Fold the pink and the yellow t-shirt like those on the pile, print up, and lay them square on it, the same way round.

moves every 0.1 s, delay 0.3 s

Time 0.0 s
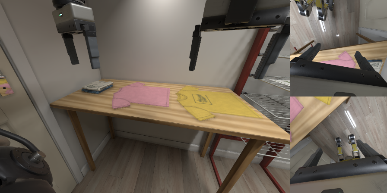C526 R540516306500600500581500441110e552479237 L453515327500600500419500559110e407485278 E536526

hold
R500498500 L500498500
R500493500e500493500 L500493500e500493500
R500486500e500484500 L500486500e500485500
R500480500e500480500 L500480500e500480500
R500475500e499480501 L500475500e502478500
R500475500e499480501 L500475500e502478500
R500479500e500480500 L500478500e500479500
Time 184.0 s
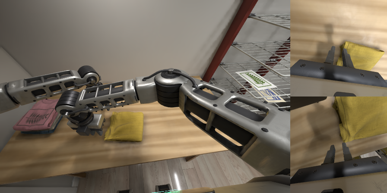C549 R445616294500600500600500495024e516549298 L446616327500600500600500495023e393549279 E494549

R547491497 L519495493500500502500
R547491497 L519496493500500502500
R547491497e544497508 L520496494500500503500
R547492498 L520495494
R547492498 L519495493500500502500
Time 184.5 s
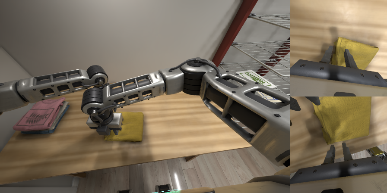C549 R466612293500600500600500495024e536546307 L455614324496600500600504495037e398549283 E494549

R546491497 L519495493500500502500
R546491500500503500500 L521498492500500503500
R547492507500507500500 L524501490500500503500
R547493511500510499500 L526503488500500503500
R547494511499511499500 L526504487500500502500
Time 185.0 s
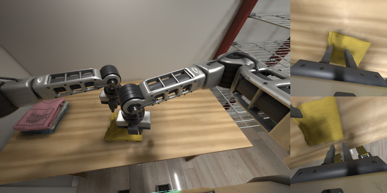C549 R491607291500600500600500495024e561543309 L465611320492600500600508495037e405549288 E494549

R547493511499511499500 L526504487500500502500
R547493511500512500500 L526504488500500503500
R547493512500512500500 L526504488500500503500
R547493512500511499500 L526504488500500503500
R544494512500510499500 L521506490500500502500
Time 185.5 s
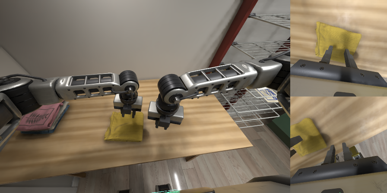C549 R518603296500600500597500477024e589538301 L479612314487599501599513495037e418551293 E494549

R540495514500509500500 L513509495500500502500
R537496516500508500500 L506512499
R536497516500507499500 L504513500500500501500
R535497516500508499500 L505513500500500501500
R536496516500508499500 L505513500500500502500
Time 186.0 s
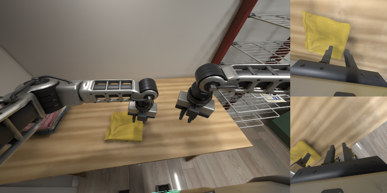C549 R542599303499600500591501458024e611535283 L491616308482598501598518495037e430554296 E494549

R528497512500506500500 L504510500
R513499506
hold
hold
hold
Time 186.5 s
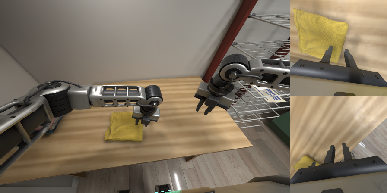C549 R560597310500600500584500446024e619533270 L493622308479598500598521495037e435557295 E494549

L500500500
hold
L499504500
L498508501
L497509501
L497509501
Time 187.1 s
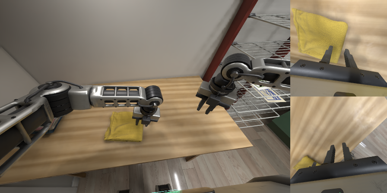C549 R561597311500600500584500446024e620533269 L494623308479598501598521495037e435557295 E494549

L498509501
L498509501
L499510501
L500510500
L500506500
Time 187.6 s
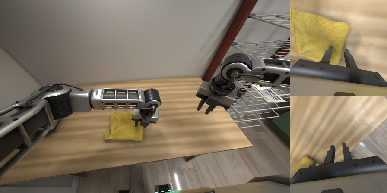C549 R561597311500600500584500446024e620533269 L492627309479598501598521495037e435559294 E494549

L500502500
R500500500
hold
L499501500500500501497
L498502500501500504500
L495502500501500507500
L494502500500500509497
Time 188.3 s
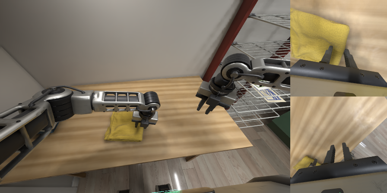C549 R561597311500600500584500446024e620533269 L492631309479598501598521495037e435561294 E494549

L492502501500500510500
L493503501500500507497
hold
L495503500500500502497
hold
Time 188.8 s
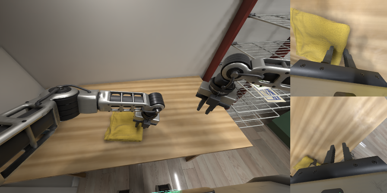C549 R561597311500600500584500446024e619533269 L491630309469595502595531495032e440560294 E494549

L496503500500500502497
hold
L497503500500500501497
hold
L498502500500500501497
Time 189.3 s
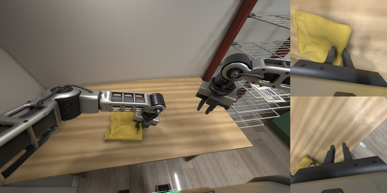C549 R561597311500600500584500446024e619533269 L490630309467594502594534495024e440560294 E494549

hold
L499502500500500500497
hold
L499501500500500500497
hold
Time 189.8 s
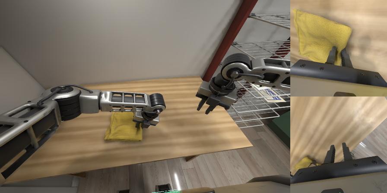C549 R561597311500600500584500446024e619533269 L490630309466594502594534495019e441560294 E494549

L500501500500500500497
hold
L500501500500500500497
hold
L500501500500500500497
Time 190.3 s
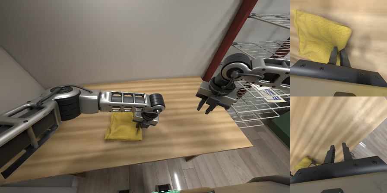C549 R561597311500600500584500446024e620533269 L490631309466594502594534495011e440560294 E494549

hold
hold
hold
hold
L500501500500500500508
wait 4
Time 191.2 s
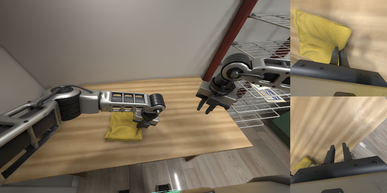C549 R561597311500600500584500446024e620533269 L490631309466594502594534495006e440560294 E494549

L498501500500500505504
L497500500500500510500
L497500501501500511500
L497500501501500510504
L498500500500500507500
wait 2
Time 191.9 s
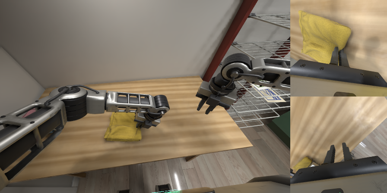C549 R561597311500600500584500446024e619533269 L489631309455589502589545495005e446560294 E494549

hold
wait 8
E510498
E535492
E568484
E599477
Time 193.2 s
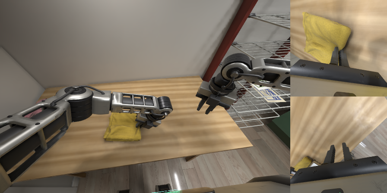C549 R561597311500600500584500446024e620533269 L489630309450587502586550495005e449560294 E494549

E616473
E615473
E596477
E563485
hold
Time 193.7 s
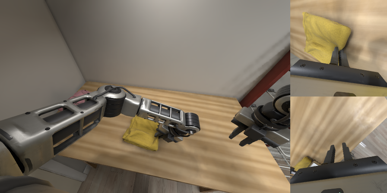C544 R587599282500600500559500419024e626535222 L518632306454587520579550465005e476562306 E515544

hold
hold
hold
hold
hold
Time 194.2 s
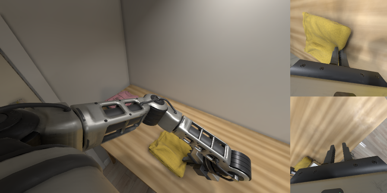C539 R600601248500600500528500404024e617537178 L544634294464587534562550440005e504564308 E535539

hold
L500495500
L500490500
L500488500e501489505
Re500496501 L500487501e503486505
L499485502499500499500e501483508
L497483503498500498500e497479512
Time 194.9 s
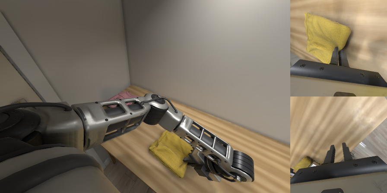C539 R600601247500600500527500404024e616537177 L544632293464587534562550440005e504563309 E536539

L496482503498500498500e497477512
L496483503498500498500e495482511
L496483504498500498500
L496482504498500498500
L495483505498500498500
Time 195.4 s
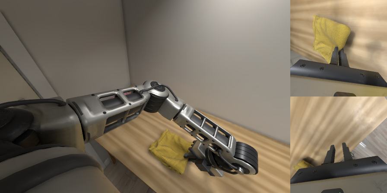C539 R600601247500600500527500404024e617536178 L543624295466588533563547439005e504552314 E536539

L494484506497500497500
L493484506496500497500
L493485506496500497500
L493485506497500496500
L494484506497500496500
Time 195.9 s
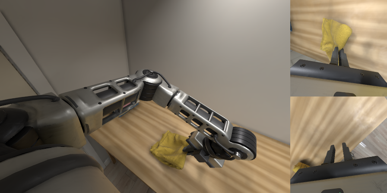C539 R600601247500600500527500404024e616536178 L540614297471591529565541436005e498546320 E536539

L493484507496500497500
L493485507496500497500
L492486507496499496500
L492486508496500496500
L491486509496500496500
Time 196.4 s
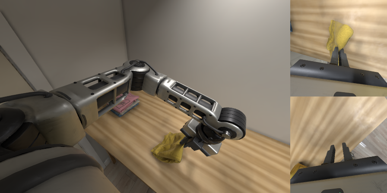C539 R600601247500600500527500404024e616536178 L536605301477595522568532434005e489542327 E536539

L491486509496500496500
L491486509496500496500
L491486509496500496500
L491486509496500496500
L491486509496499496500
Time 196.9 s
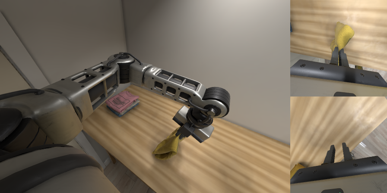C539 R600601247500600500527500404024e616536178 L532598305484597516570522432005e477538332 E536539

L491487510497498497500
L491488512499496497500
L491489513499495497500
L492489513499495497500
L492489513499495497500
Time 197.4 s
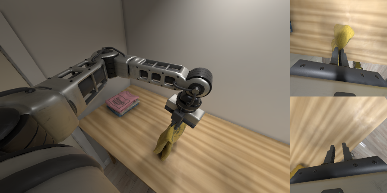C539 R600601247500600500527500404024e616536178 L527590310492599508572511432005e465535335 E536539

L491488513499495496500
L491488513499494496500
L491489513499494497500
L491489513499495497500
L491489514500495497500
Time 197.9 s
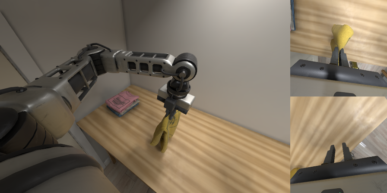C539 R600601247500600500527500404024e616536178 L522584318498600506579505439005e454533336 E536539

L491490515501493497500
L491491517501491498500
L491493518501490498500
L491493518501490498500
L491493518501490498500
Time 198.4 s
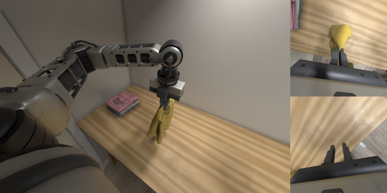C539 R600601247500600500527500404024e616536178 L517578325503600505586500448005e445532335 E536539

L491492518502490498500
L491492518502490498500
L490492518501490498500
L490492518501490498500
L491492518502490498500
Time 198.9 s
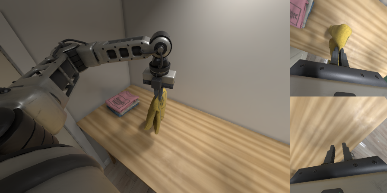C539 R600601247500600500527500404024e616536178 L512574335506599508594497465004e438531334 E536539

L491493518502490498500
L490493517501491498500
L490494518501491497500
L490496519501490497500e489497496
L490497519501490497500
